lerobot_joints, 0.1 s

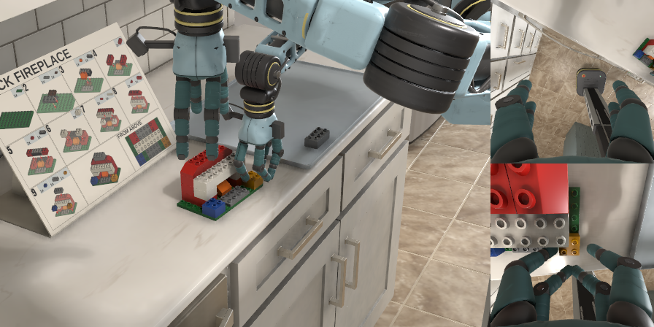R joints 55 43 -82 105 -119 82 3, 408 -156 953, -2 -3 -100, -50 -86 3, 40, tips 18 -28 130, 19 28 131, -19 4 130, -19 -5 130. L joints 124 61 -108 103 108 -99 130, 452 291 1274, 0 0 -100, 0 -100 0, 112, tips 19 66 131, 19 -66 131, -19 -66 131, -19 66 131. Torso joints 873. Base. Camera 315 1206 1726, 8 -87 -48, -100 -8 -1
{"right_j1.pos": 54.7, "right_j2.pos": 43.4, "right_j3.pos": -82.4, "right_j4.pos": 105.4, "right_j5.pos": -119.1, "right_j6.pos": 82.4, "right_j7.pos": 2.8, "right_grip.pos": 36, "right_thumb_x.pos": 18.1, "right_thumb_y.pos": -27.9, "right_thumb_z.pos": 130.1, "right_index_x.pos": 18.6, "right_index_y.pos": 28.4, "right_index_z.pos": 130.6, "right_middle_x.pos": -18.6, "right_middle_y.pos": 4.5, "right_middle_z.pos": 130.2, "right_ring_x.pos": -18.6, "right_ring_y.pos": -4.9, "right_ring_z.pos": 130.4, "left_j1.pos": 124.2, "left_j2.pos": 61.3, "left_j3.pos": -107.9, "left_j4.pos": 102.7, "left_j5.pos": 108.4, "left_j6.pos": -98.6, "left_j7.pos": 130.4, "left_grip.pos": 100, "left_thumb_x.pos": 18.6, "left_thumb_y.pos": 66.1, "left_thumb_z.pos": 131.0, "left_index_x.pos": 18.6, "left_index_y.pos": -66.1, "left_index_z.pos": 131.0, "left_middle_x.pos": -18.6, "left_middle_y.pos": -66.1, "left_middle_z.pos": 131.0, "left_ring_x.pos": -18.6, "left_ring_y.pos": 66.1, "left_ring_z.pos": 131.0, "t1.pos": 872.9, "forward.pos": 0.0, "left.pos": 0.0, "turn_left.pos": 0.0}

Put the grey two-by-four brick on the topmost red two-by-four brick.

{"right_j1.pos": 57.0, "right_j2.pos": 48.5, "right_j3.pos": -79.1, "right_j4.pos": 112.5, "right_j5.pos": -115.1, "right_j6.pos": 86.9, "right_j7.pos": 7.1, "right_grip.pos": 35, "right_thumb_x.pos": 18.1, "right_thumb_y.pos": -27.6, "right_thumb_z.pos": 130.1, "right_index_x.pos": 18.6, "right_index_y.pos": 28.3, "right_index_z.pos": 130.7, "right_middle_x.pos": -18.6, "right_middle_y.pos": -29.7, "right_middle_z.pos": 103.5, "right_ring_x.pos": -18.6, "right_ring_y.pos": 30.0, "right_ring_z.pos": 102.4, "left_j1.pos": 124.2, "left_j2.pos": 61.3, "left_j3.pos": -107.9, "left_j4.pos": 102.8, "left_j5.pos": 108.4, "left_j6.pos": -98.6, "left_j7.pos": 130.5, "left_grip.pos": 100, "left_thumb_x.pos": 18.6, "left_thumb_y.pos": 66.1, "left_thumb_z.pos": 131.0, "left_index_x.pos": 18.6, "left_index_y.pos": -66.1, "left_index_z.pos": 131.0, "left_middle_x.pos": -18.6, "left_middle_y.pos": -66.1, "left_middle_z.pos": 131.0, "left_ring_x.pos": -18.6, "left_ring_y.pos": 66.1, "left_ring_z.pos": 131.0, "t1.pos": 872.9, "forward.pos": 0.0, "left.pos": -0.1, "turn_left.pos": 0.0}
